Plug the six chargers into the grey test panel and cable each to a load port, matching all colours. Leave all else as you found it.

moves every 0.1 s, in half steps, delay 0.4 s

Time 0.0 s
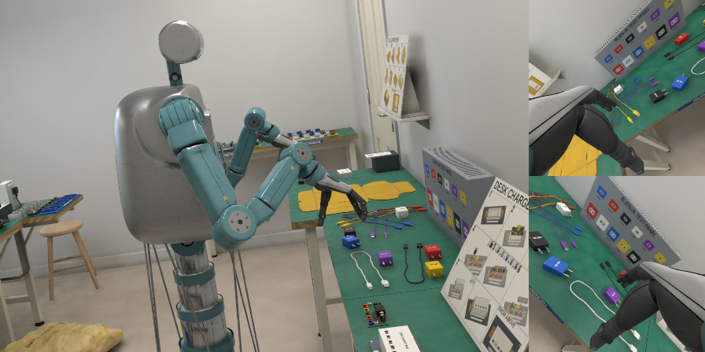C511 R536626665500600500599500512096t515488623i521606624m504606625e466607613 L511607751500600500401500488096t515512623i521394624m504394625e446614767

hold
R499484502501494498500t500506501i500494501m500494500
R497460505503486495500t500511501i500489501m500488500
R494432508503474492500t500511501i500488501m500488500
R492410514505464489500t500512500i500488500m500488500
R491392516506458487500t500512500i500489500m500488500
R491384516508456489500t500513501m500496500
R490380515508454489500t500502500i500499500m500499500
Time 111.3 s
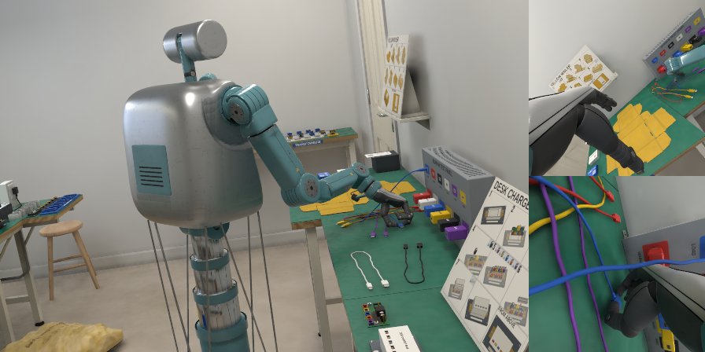C511 R588660734507586450599500514004t518533606i518560607m507544571e512611700 L481568828526597500403526501096t515512623i521394624m504394625e405586839

Rm500500497
hold
R500496500t500507496i501493497m500501498
R499482494500490500500t500508496
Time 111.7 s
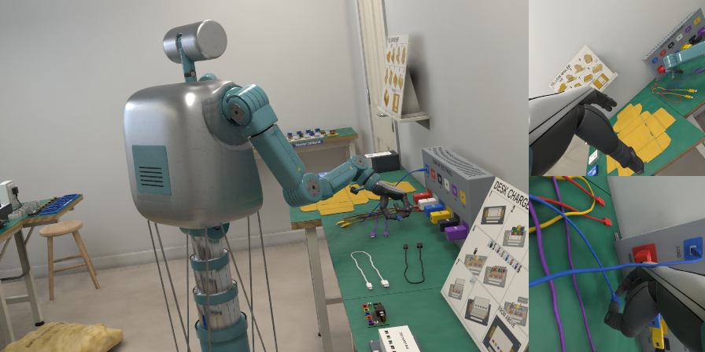C511 R588654734507586450599500514004t518533606i518560607m507544567e513610699 L481568828526597500403526501096t515512623i521394624m504394625e405586839

R497468483499478502500i502492496
R495468472500462503500t501509496i502491496
R493476465500450503500
R490484461499442502500t501510495i501490495
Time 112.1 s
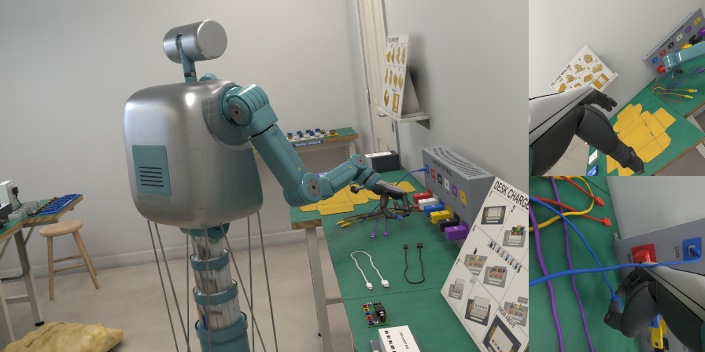C511 R589653734508586450599500515005t518533606i518560607m507544563e513610699 L481568828526597500403526501096t515512623i521394624m504394625e405586839

R490486459499440502500t501513494i501488494
R491486457500438503500t502515492i502487493
R493486458500438503500t502517491i503485492e513440377
R494486457500440503500t502518489i503483490
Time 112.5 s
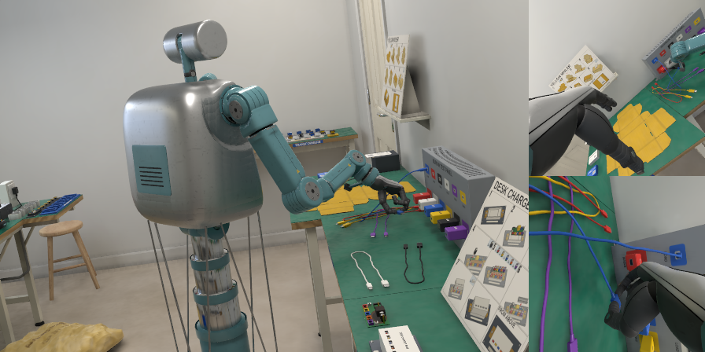C511 R588647728521586454590501543005t518533606i519559608m507545563e512611685 L481568828526597500403526501096t515512623i521394624m504394625e405586839

R492486455500440503500t502520488i504482488
R492486455500438503500
R495488455500440503500
R501490457500442503500
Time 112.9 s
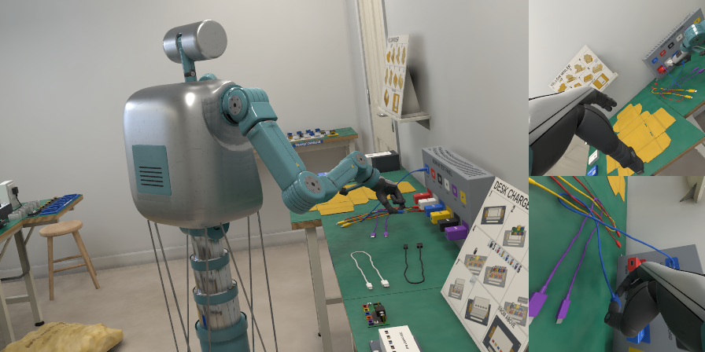C511 R587644720538586467562502578004t518533607i518559608m507545563e512603660 L481568828526597500403526501096t515512623i521394624m504394625e405586839

R505492462500448503500
R517496473500460503500
R530504482500474503500t502519489i503483490
R539506486500484500500t502515491i502487492m500501498
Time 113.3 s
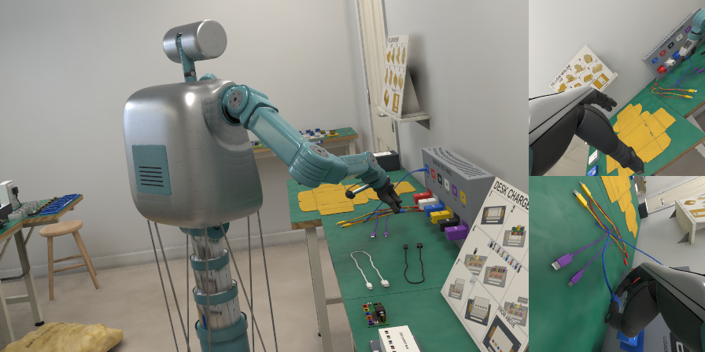C511 R585642711547587486522503597004t517533607i518559608m507545563e519581639 L481568828526597500403526501096t515512623i521394624m504394625e405586839

R542508493498490499500t502512494i502490494
R534508500m500500499
R518504503t501510495i502491495
hold
